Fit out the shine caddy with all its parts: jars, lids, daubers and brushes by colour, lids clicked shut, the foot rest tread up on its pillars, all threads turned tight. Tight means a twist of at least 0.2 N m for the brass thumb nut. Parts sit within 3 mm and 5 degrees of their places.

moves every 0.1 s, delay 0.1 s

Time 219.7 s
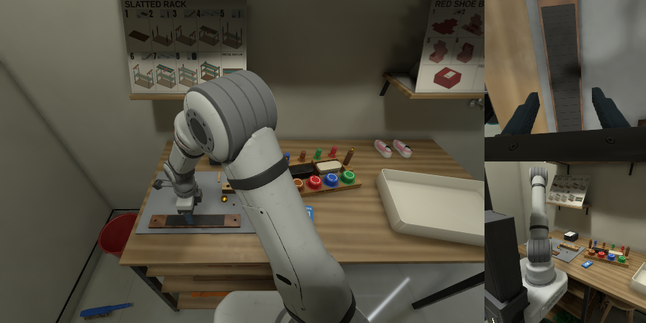C544 R457666352501600500498500600066e496535309 E500544

R500522500
R500518500500500500500
R500513500
R500509500
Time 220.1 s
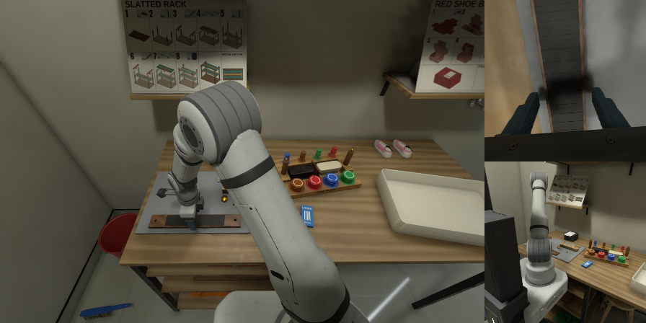C544 R457676352501600500498500600066e493540314 E500544

hold
hold
R500500500
R500500500500500500474
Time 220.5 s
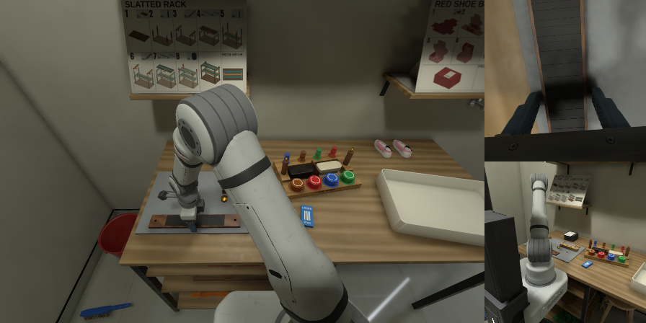C544 R457678353500600500498500600066e492542315 E500544

hold
hold
hold
hold
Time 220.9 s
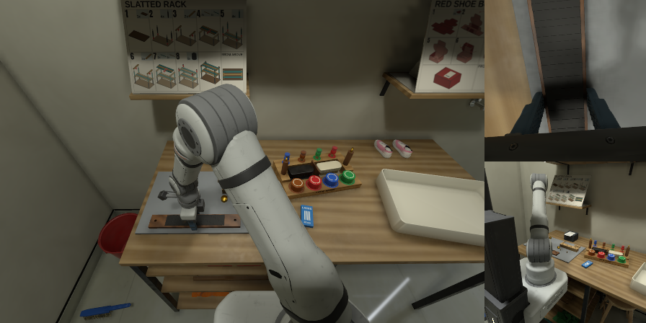C544 R457678353500600500498500600052e491542315 E500544

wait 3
R501491500
R505481502
R517471508
R530467515500499500500
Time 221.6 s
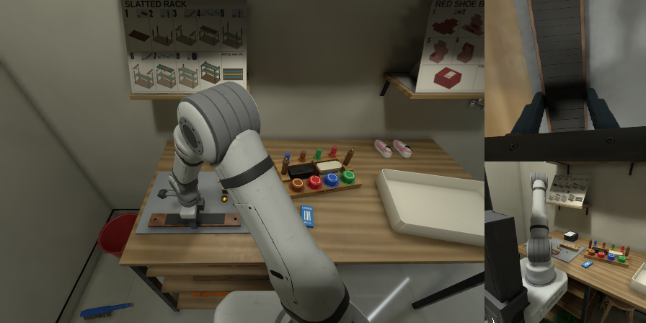C544 R457675353501600500498500600051e493540313 E500544

R541470520
R547476523500498500500
R550481525
R552483525500498499500
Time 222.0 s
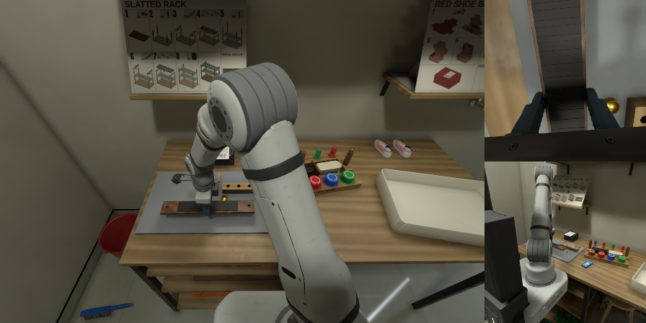C544 R472663360500600500496500600051e505533312 E500544

R552483525500498499500
R552483525500498500500
R552484526500498500500
R552484525501497499500
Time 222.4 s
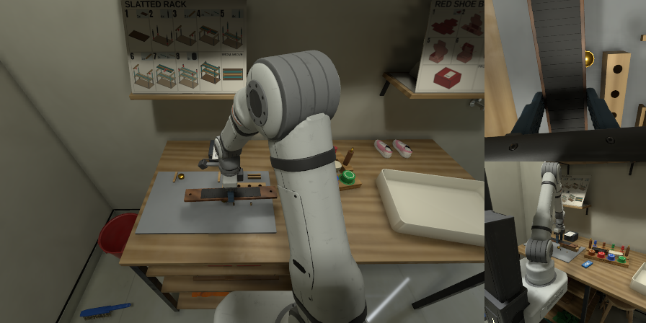C544 R493657371500600499494501600051e518529313 E500544

R551483525501497499500
R551483525500497500500
R552484526500498500500
R552484526500498499500
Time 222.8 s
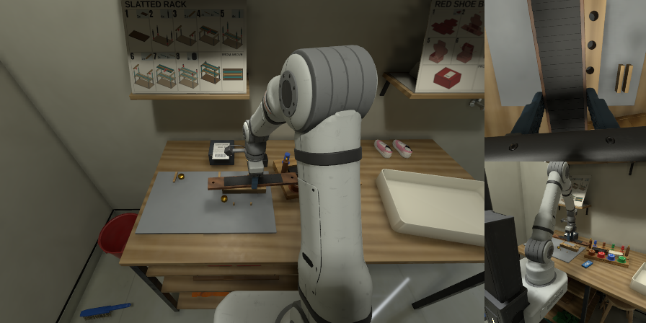C544 R513650381500600500490500599051e528528314 E500544

R551483525500498499500
R551483525500497500500
R552484525501497500500
R552484525
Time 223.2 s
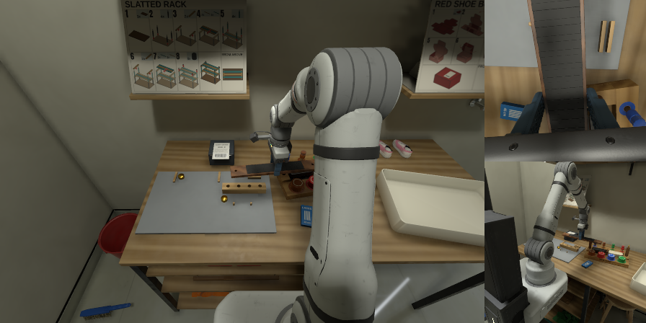C544 R534644391500600499486501599051e537529317 E500544

R551484525500498499500
R551483526500498499500
R552485526500498500500
R552486525500498500500
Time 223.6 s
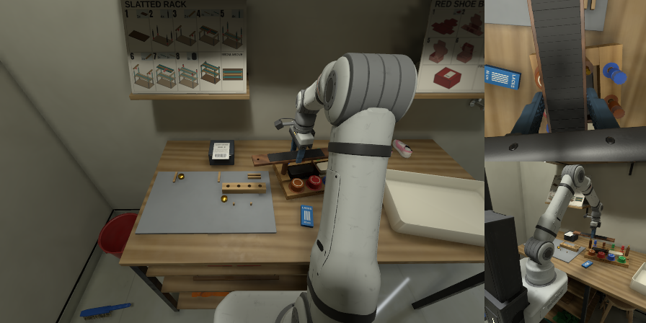C544 R555637402500600499483501599051e546533322 E500544

R551492524500498500500
R547498523
R538509518501499499500
R527517513
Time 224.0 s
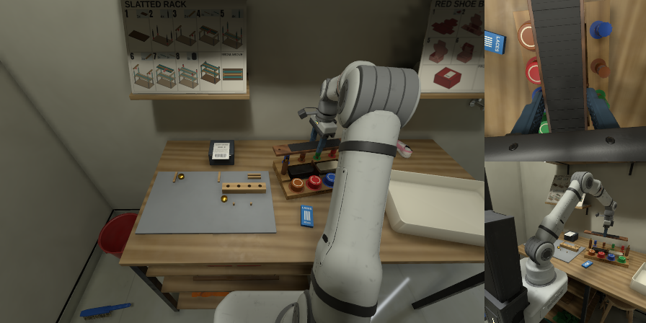C544 R575634412499600499480501598051e555540329 E500544

R514519507
R505515503500500500500
R500507500
R499502499
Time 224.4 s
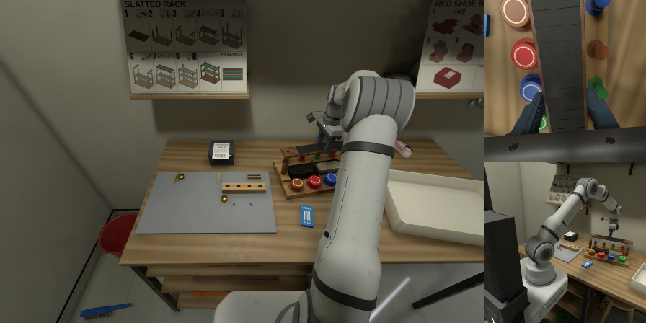C544 R583641415500600499480501598051e559546333 E500544

hold
hold
hold
R500500500
R500502500
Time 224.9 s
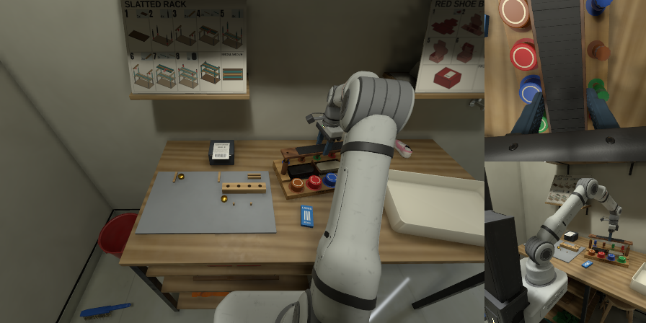C544 R582642415500600500480500598051e559546333 E500544

R500504500
R500505500
R501505500
R501506500
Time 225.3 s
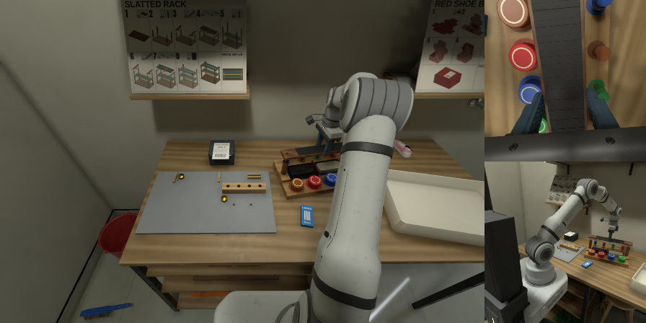C544 R582643416500600500480500598051e559546334 E500544

R500506500
R500505500
R500505500
R500505499
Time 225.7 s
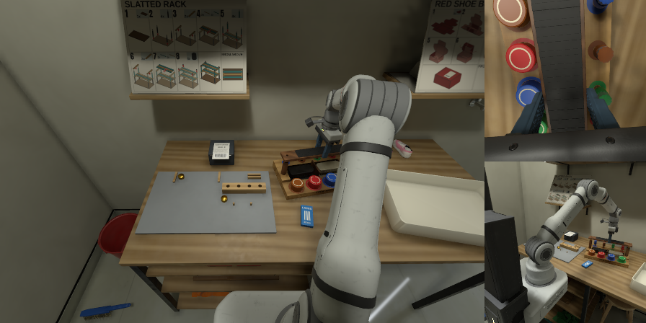C544 R583646416500600500480500598051e560547335 E500544

R500505499
R500505500
R500505500
R500506500
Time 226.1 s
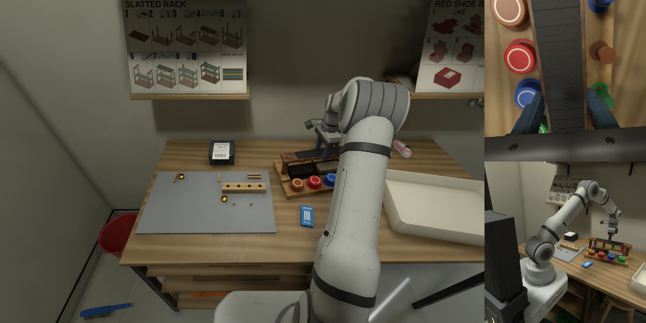C544 R583648416500600499480501598051e560548336 E500544

R500505500
R500503500
hold
hold
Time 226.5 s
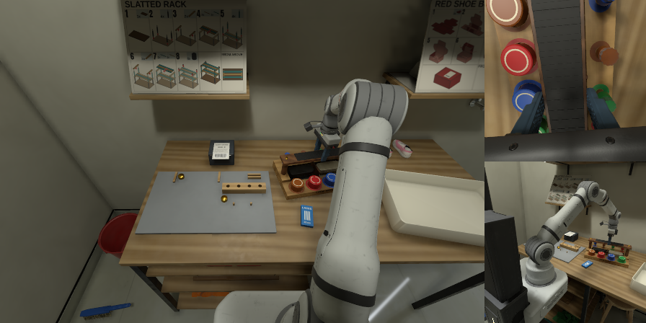C544 R583650416500600499480501598051e560549336 E500544

hold
R500500499500500500510
hold
hold
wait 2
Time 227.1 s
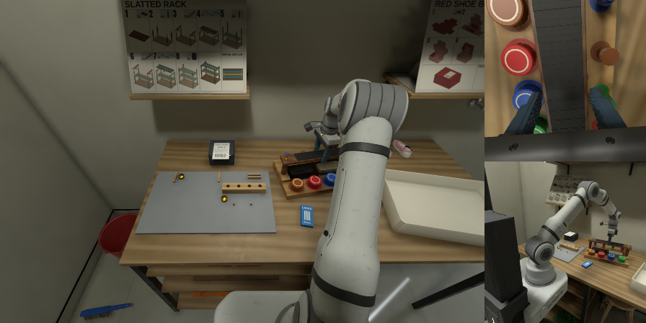C544 R583650416500600500480500598061e560549336 E500544

hold
R500492500
R498483500
R490471500
R479465499
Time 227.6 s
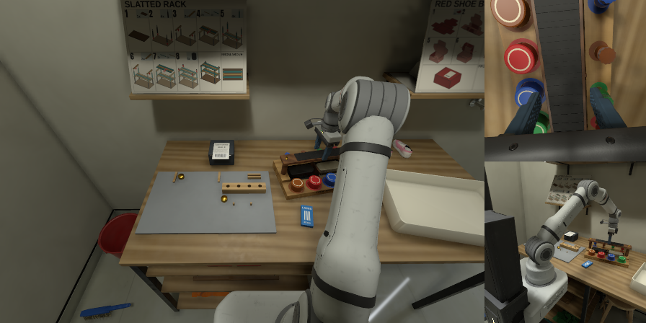C544 R582646416500600500480500598061e560548335 E500544

R463470498
R451481497500501500481
R443494498
R441501498500501500500
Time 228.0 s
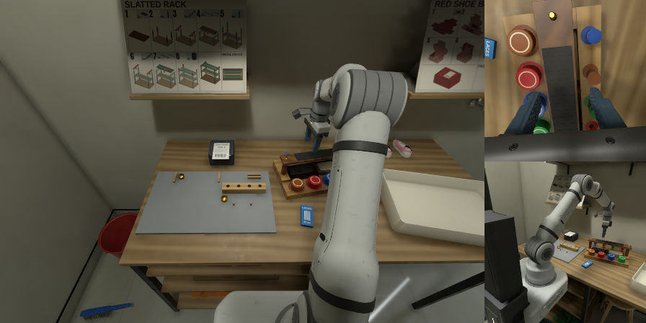C544 R566636415500600500481500598059e553542331 E500544

R441507497500502500500
R441509497
R441511497500502501500
R442512498
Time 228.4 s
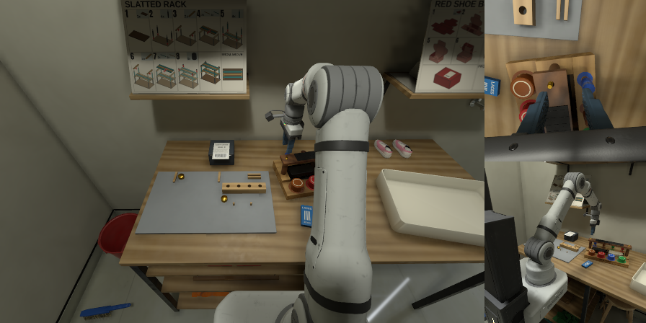C544 R543639414501600500482500598042e542539330 E500544

R442512498
R442512498500502500500
R442511498
R442511497500502500500
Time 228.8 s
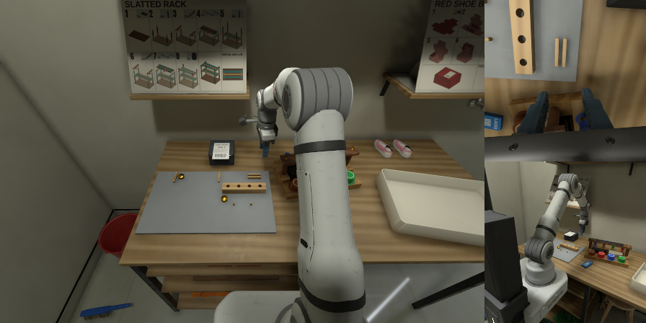C544 R519644413501600500485500599042e531541331 E500544

R442511497
R442512497500502501500
R442512498500502501500
R442512498
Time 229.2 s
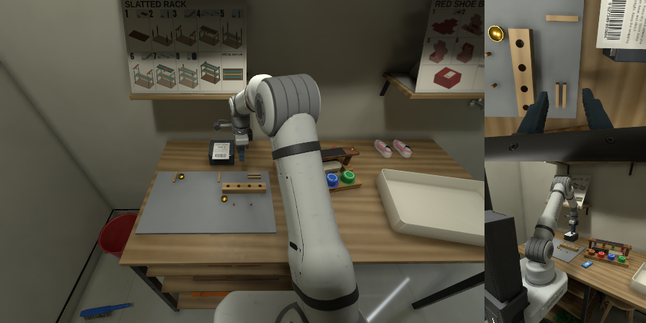C544 R496648411501600500487500599042e520544333 E500544

R441512498500501500500
R442512497500502500500
R442511497
R442511497500502501500
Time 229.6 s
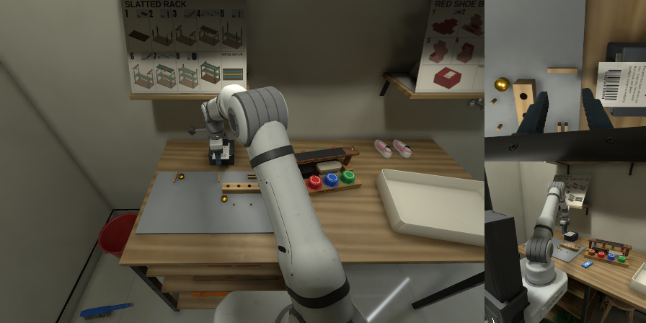C544 R472653410501600500490500599042e508551335 E500544

R442511498
R442512497
R444512497500501500500
R447513497
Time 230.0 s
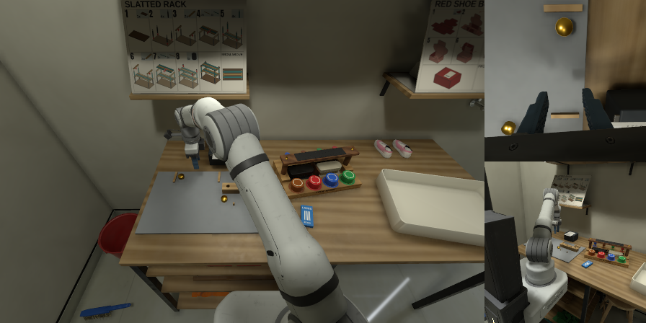C544 R449658409501600500491500600042e495561336 E500544

R456515499
R466517499500501501500
R480517499
R490514499
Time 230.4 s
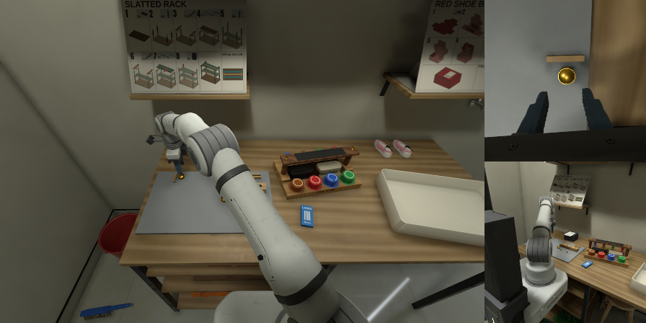C544 R432664408501600499493501600042e485574338 E500544

R497508500
hold
hold
hold
R500508501
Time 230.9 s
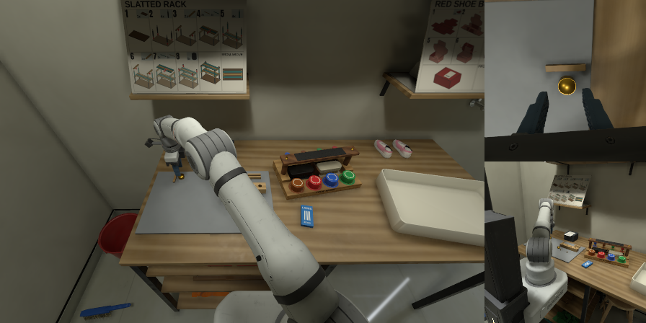C544 R431667408500600499493501600042e483578338 E500544

R500516503
R501522503
R501521501
R500516499
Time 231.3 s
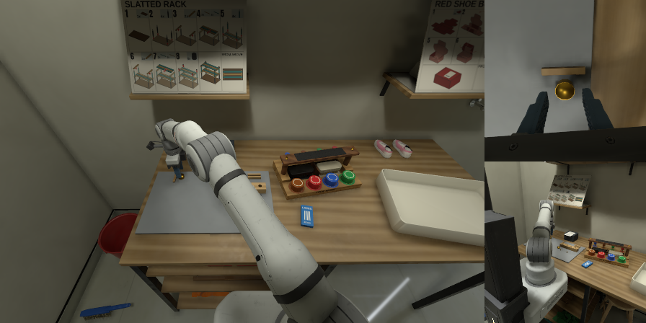C544 R431673409500600499493501600042e483581339 E500544

R499511500
R500505500
hold
hold
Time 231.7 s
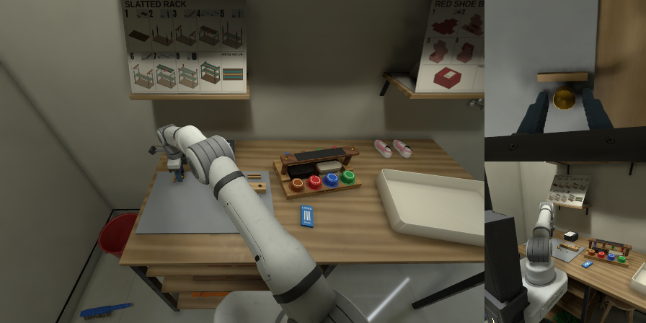C544 R431678409500600499493501600042e482584340 E500544

R500500500500500500473
hold
hold
hold
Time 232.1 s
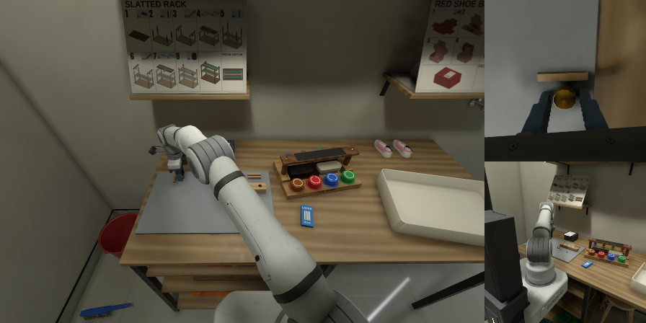C544 R431678409500600499493501600031e482584340 E500544

hold
hold
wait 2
R501490500
R503479500
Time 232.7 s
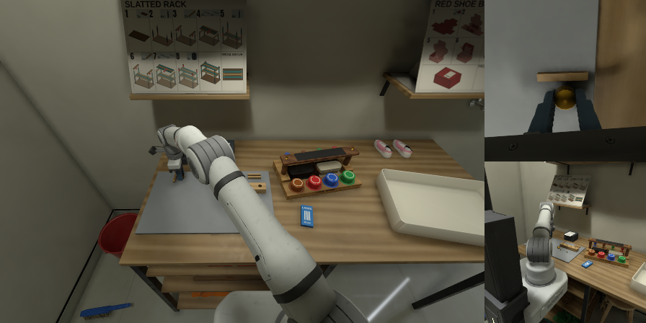C544 R431678409500600499493501600025e482584340 E500544

R512465501
R524459501500501500500
R537459503
R547465503500502500500
